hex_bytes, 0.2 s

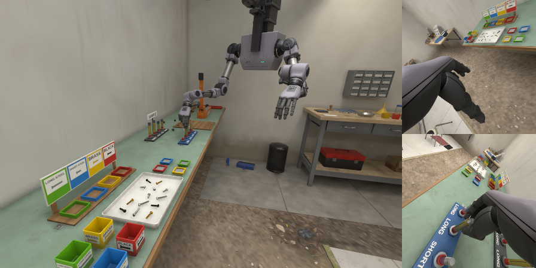R -97 370 1323, -2 100 -1, -20 -2 -98, 15, tips 15 31 124, 22 62 125, 5 61 125, -12 43 56, -28 40 51. L 393 181 889, 0 100 0, 67 0 75, 96, tips 15 12 123, 26 -105 124, 5 -106 125, -16 -106 122, -40 -102 103. Base. Camera 464, 1 31 95, 100 -2 0

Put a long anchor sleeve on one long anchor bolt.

7F37E66907FD7FD7E4AF27FF7AD80080E85C80180085F8007FE7DF8418047E6834800800800800800800000800800800800800800800800800800800800800800800800800800
